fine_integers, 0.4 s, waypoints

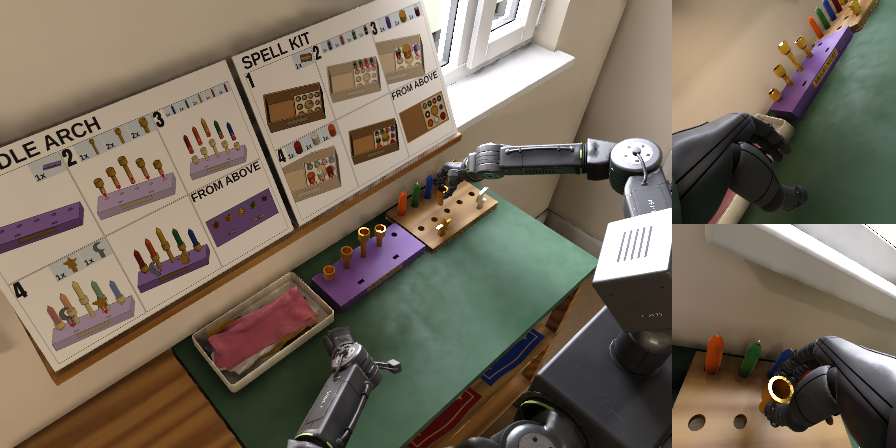R 646 -313 111, 12 22 -97, 88 -47 0, 22, tips 13 22 104, 20 57 106, 5 57 105, -9 36 47, -18 35 42. L 467 186 69, 15 -7 -99, -88 45 -17, 38, tips 13 -14 105, 18 -64 105, 3 -64 105, -10 -65 102, -23 -67 92. Base. Camera 19 597 1091, 53 -45 -72, -65 -76 0
64563,-31309,11060,-25725,-15403,-3219,2202,1280,2231,10413,1964,5725,10560,526,5662,10489,-865,3576,4654,-1825,3517,4224,46719,18625,6910,-15810,26000,-2175,3754,1265,-1422,10457,1789,-6429,10508,341,-6445,10529,-1048,-6460,10183,-2261,-6704,9211,0,0,0

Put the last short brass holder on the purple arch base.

65602,-20034,9856,-24326,-17343,-2928,655,1377,3156,10204,1882,5186,10444,523,5328,10357,-877,3598,4625,-1788,3517,4223,46718,18654,6892,-15810,26003,-2173,3771,1264,-1408,10457,1786,-6438,10507,343,-6452,10526,-1044,-6387,10184,-2267,-6719,9210,2,-5,1
